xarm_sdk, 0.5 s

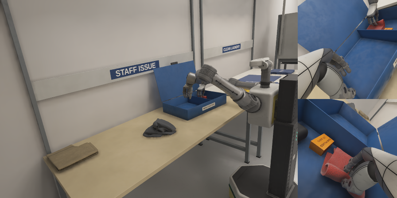R 802 -261 852, 0 0 -100, 9 100 0, 6, tips 17 41 133, 26 63 135, 6 63 135, -11 60 132. L 605 225 1017, 1 -1 -100, -88 47 -2, 40, tips 14 -23 134, 25 -79 135, 7 -79 135, -11 -79 131. Base. Camera -461 1574 1549, 74 -61 -29, -65 -75 -11
right.set_servo_cartesian([802.0, -260.7, 852.1, 179.9, 0.2, 175.0])
right.set_gripper_position(46)
right.move_thumb(17.1, 41.4, 133.2)
right.move_index(26.1, 63.0, 135.3)
right.move_middle(6.4, 63.4, 135.3)
right.move_ring(-11.3, 60.0, 132.0)
left.set_servo_cartesian([604.7, 224.5, 1016.8, -179.0, -0.1, -118.1])
left.set_gripper_position(326)
left.move_thumb(14.0, -22.8, 134.4)
left.move_index(24.8, -78.7, 135.2)
left.move_middle(6.5, -78.9, 135.3)
left.move_ring(-11.4, -78.7, 131.4)
base.move(0.0, 0.0, 0.0)

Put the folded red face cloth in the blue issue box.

right.set_servo_cartesian([801.5, -277.8, 839.0, 180.1, 0.2, 175.0])
right.set_gripper_position(0)
right.move_thumb(19.2, 63.7, 124.0)
right.move_index(23.0, 48.9, 129.8)
right.move_middle(6.1, 56.5, 132.0)
right.move_ring(-11.3, 58.2, 131.4)
left.set_servo_cartesian([604.7, 224.6, 1016.8, -179.0, -0.1, -118.1])
left.set_gripper_position(327)
left.move_thumb(14.4, -22.6, 134.4)
left.move_index(24.8, -78.3, 135.5)
left.move_middle(6.5, -78.8, 135.6)
left.move_ring(-11.5, -78.8, 131.5)
